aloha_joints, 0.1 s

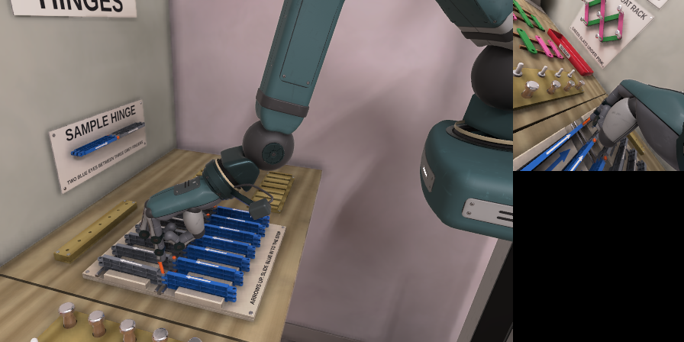R joints -32 43 124 -38 0, 506 300 72, 21 13 -97, 82 52 25, 0, tips 21 44 80, 18 47 124, 6 43 75. Torso joints 635. Base. Camera 215 647 414, 34 -85 -41, -92 -39 4
[-0.564, 0.744, 2.161, -0.661, 0.003, 0.00, 0.021, 0.044, 0.080, 0.018, 0.047, 0.124, 0.006, 0.043, 0.075, 0.635, 0.000, 0.000, 0.000]

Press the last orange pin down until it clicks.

[-0.565, 0.788, 2.142, -0.674, 0.002, 0.00, 0.021, 0.044, 0.080, 0.017, 0.048, 0.125, 0.006, 0.043, 0.075, 0.634, 0.000, 0.000, 0.000]
